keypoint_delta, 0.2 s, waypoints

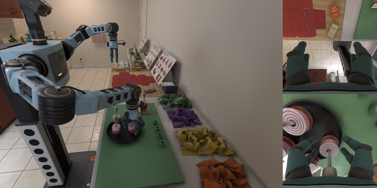R -35 509 550, 1 100 0, 79 -1 -61, 60, tips 19 -38 131, 19 38 131, -19 38 131, -19 -38 131. L -205 274 1074, 0 100 0, 14 0 -99, 112, tips 19 66 131, 19 -66 131, -19 -66 131, -19 66 131. Base. Camera 1444, 1 48 88, 100 -2 0

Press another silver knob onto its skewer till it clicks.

R501472499507499496489501509t500505500i500495500m500495500r500505500 L502500499501500500501500500 B500500500
